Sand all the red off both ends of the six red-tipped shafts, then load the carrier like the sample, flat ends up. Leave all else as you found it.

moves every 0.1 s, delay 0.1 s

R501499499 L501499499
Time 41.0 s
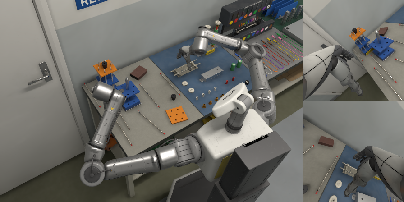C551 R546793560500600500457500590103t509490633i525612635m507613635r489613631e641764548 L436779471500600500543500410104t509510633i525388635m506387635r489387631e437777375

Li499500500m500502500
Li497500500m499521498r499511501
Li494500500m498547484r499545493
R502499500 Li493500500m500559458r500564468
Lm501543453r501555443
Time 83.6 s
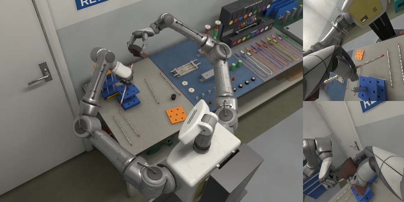C551 R475749536473554420405500532036t513519635i525573636m507571636r489571632e588752534 L464776501508596526405500531000t518458621i520441622m507451567r489453560e425766424

R490518473 Lt502478488
R491515476 Lt502478488
R487510485 Lt502478488
R477507493 Lt502478488
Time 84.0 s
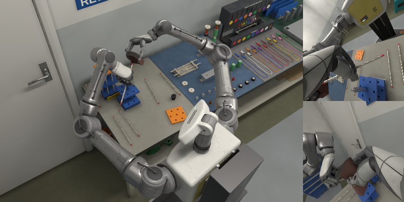C551 R472755528474553419405500531036t513519635i525573636m507571636r489571632e589755534 L464776501509596526405500531000t518458621i520441622m507451567r489453560e425766424

R482504495 Lt502478488
R504501493 Lt502478488
R526499489e527498499 Lt502478488
R535498487e533497498 Lt502478488
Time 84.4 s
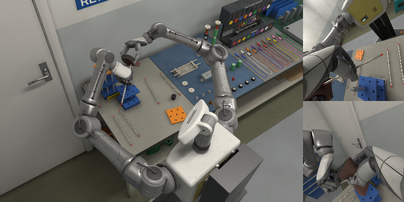C551 R467758525475553419405501530036t513519635i525573636m507571636r489571632e586756534 L464776501509596526405500531000t518458621i520441622m507451567r489453560e425766424

Lt502478488
R494500501 Lt502478488
R472500507 Lt502478488
R465500509 Lt502478489
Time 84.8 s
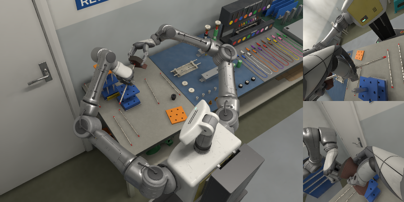C551 R475757523474553420405500531036t513519635i525573636m507571636r489571632e594755534 L465776501508596526405500531000t518458621i520441622m507451567r489453560e425766424

Lt502478489
R507498496 Lt502478488
R527498489 Lt502478488
R534498487e533498498 Lt502478488
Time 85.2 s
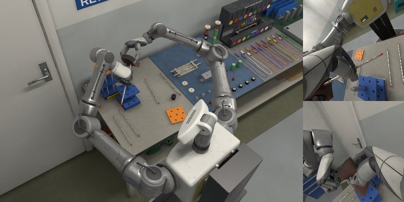C551 R469757525474553419405501531036t513519635i525573636m507571636r489571632e590756534 L464776501509596526405500531000t518458621i520441622m507451567r489453560e425766424

Lt502478488
R493500501 Lt502478488
R472501507 Lt502478488
R466500509 Lt502478489
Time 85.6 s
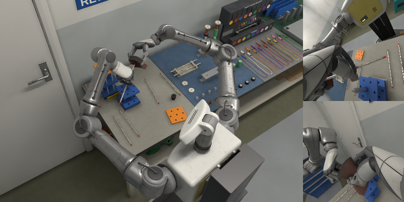C551 R473757524474553419405500531036t513519635i525573636m507571636r489571632e590756534 L465776501508596526405500531000t518458621i520441622m507451567r489453560e425766423

Lt502478489
R507498496 Lt502478489
R527498489 Lt502478488
R535498487e533498498 Lt502478488
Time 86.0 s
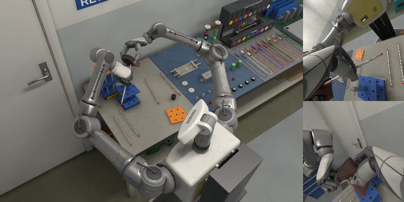C551 R467758525475553419405501530036t513519635i525573636m507571636r489571632e586756534 L464776501509596526405500531000t518458621i520441622m507451567r489453560e425766424

R520499492 Lt502478488
R493499501 Lt502478489
R472500507 Lt502478489
R465500509 Lt502478489
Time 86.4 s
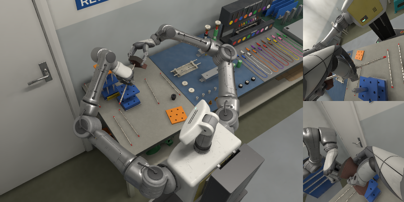C551 R475757523474553420405500531036t513519635i525573636m507571636r489571632e594755534 L465776501508596526405500531000t518458621i520441622m507451567r489453560e425766424

R481499504 Lt502478489
R507498496 Lt502478488
R527498489 Lt502478488
R534498487e533498498 Lt502478488
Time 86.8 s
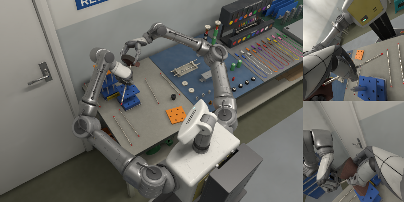C551 R467757525475553419405501530036t513519635i525573636m507571636r489571632e586756534 L464776501509596526405500531000t518458621i520441622m507451567r489453560e425766424

Lt502478489
R493500501 Lt502478489
R481498509 Lt502478489
R488492514 Lt502478489
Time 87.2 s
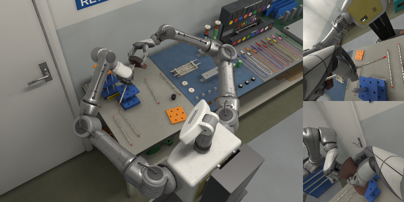C551 R473757524474553419405500531036t513519635i525573636m507571636r489571632e591756534 L465776501508596526405500531000t518458621i520441622m507451567r489453560e425766423

R502489514 L500499498500495498500t502478489
R506492510 L503498497499487497500t502478489
R504498505502500500500 L501498497498477494500t502478489
R500503503 L499499498497469491500t502478489
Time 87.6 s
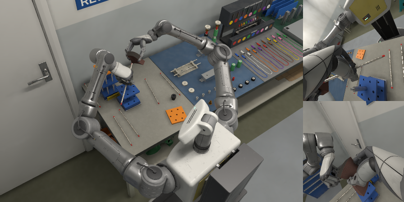C551 R472755529474553419405500531036t513519635i525573636m507571636r489571632e589755534 L464776501508596526403502524000t518458621i520441622m507451567r489453560e424767422

R500505502502500499500 L498499498497462489500t502478489
R501506502502500499500 L500499498497458488500t502478489
R502505502503500499500 L501499498497457488500t502478489e479508465
R502505502503500499500 L501499498497457488500t502478489
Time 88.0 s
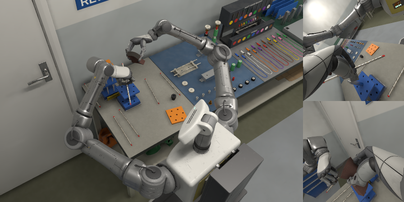C551 R473757531475555421405500531036t513519635i525573636m507571636r489571632e589756534 L464776501508596525405515474000t518458621i520441622m507451567r489453560e416772411

R502505503503500499500 L500498498497457488500t502478489
R502506503 L500499498497456487500t502478489
R501507503502500500500 L501499499497456488500t502478489
R501507502503500499500e497499500 L501499499497456488500t502478488
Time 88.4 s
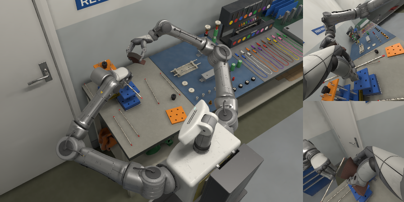C551 R473759533475559423405500531036t513519635i525573636m507571636r489571632e589756534 L464776501508596525441525423000t518458621i520441622m507451567r489453560e410772398

R501507502503500499500 L502499499497456488500t502478488e501502504
R501507501503500499500 L501499498496456488500t502478489
R501508500 L501499499496456489500t502478489
R501508499502500499500 L501498499496456489500t502478489
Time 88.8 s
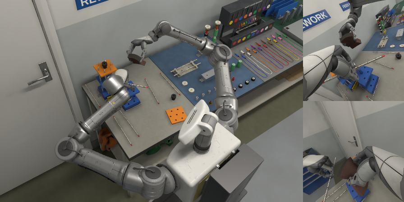C551 R474763534476562425405500530036t513519635i525573636m507571636r489571632e590756534 L464776500510596525501525403000t518458621i520441622m507451567r489453560e410771398

R501506499502501500500 L500499499497465492500t502478488
L501498499499482496500t502478488
R500499498501500500500 Lt502478488
Lt502478489
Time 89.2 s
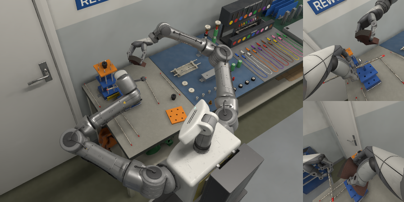C551 R474766534476563426405500531036t513519635i525573636m507571636r489571632e591757534 L464776501509596526547519414000t518458621i520441622m507451567r489453560e414768406

L499499498t502478489
Lt502478489
R501500499 L500499498499497500500t502478488
R501502498501500500500 L500499498498483496500t502478488
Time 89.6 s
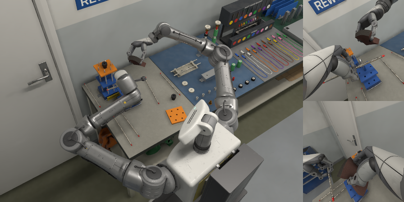C551 R474766534476564427405500531036t513519635i525573636m507571636r489571632e591757534 L464776501509596526547519414000t518458621i520441622m507451567r489453560e414768407

R501505498502500499500 L501499499497468491500t502478488e514480521
R501507499502500499500 L502499500496460489500t502478489e517459520
R501506500502500499500 L501498499496460490500t502478489e518445514
R500504499 L500497498497466492500t502478489e518446509
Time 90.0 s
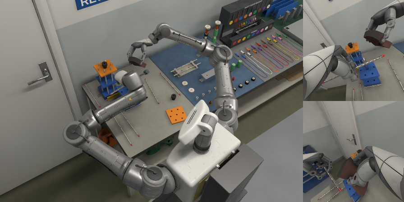C551 R474768534477565428405500531036t513519635i525573636m507571636r489571632e591757534 L464777501510596526576509436000t518458621i520441622m507451567r489453560e418760412

R499504497502500500500 L499498497497475494500t502478489e516457505
R497507492501498499500 L499498498498486497500t502478489
R492511488500495498500 Lt502478489
R481511490499493498500 Lt502478489
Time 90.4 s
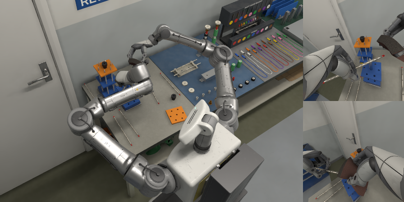C551 R474770534478567429405500530036t513519635i525573636m507571636r489571632e591758535 L464776501509596526595500468000t518458621i520441622m507451567r489453560e424742415

R474509494499494498500 Lt502478489
R491504494499496498500 Lt502478489
R516500492 Lt502478488
R533497490e530496500 L503498498t502478488
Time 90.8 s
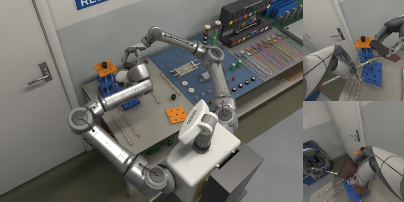C551 R468775531487566426402504522036t513519635i525573636m507571636r489571632e584760535 L463776501509596525595500469000t518458621i520441622m507451567r489453560e424742415

R532497491 Lt502478488
R508498497 Lt502478488
R482500503500500500500 Lt501478488
R466501506 Lt502478488
